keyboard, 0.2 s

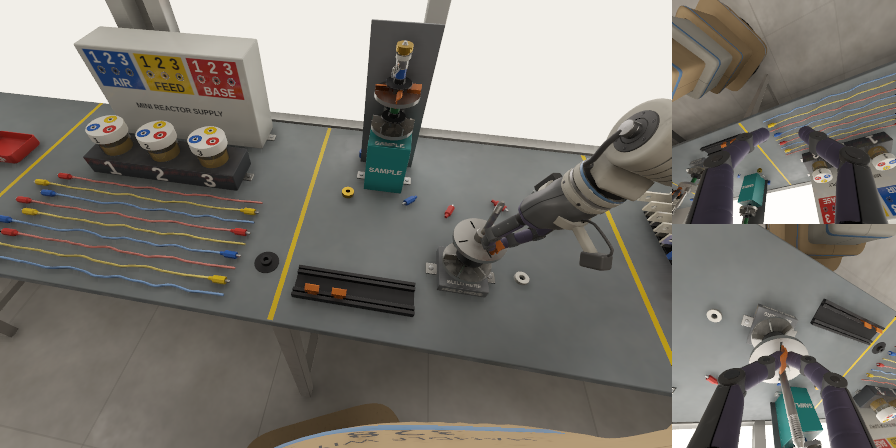R 251 419 287, -25 95 17, -96 -21 -19, 0, tips 0 -6 145, 0 8 146. L -377 297 159, 13 97 22, -86 0 52, 33, tips 0 25 146, 0 -25 147. Base. Head -14 52. Camera 566, 0 79 61, 100 0 0

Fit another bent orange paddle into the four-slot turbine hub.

R> f3 s1
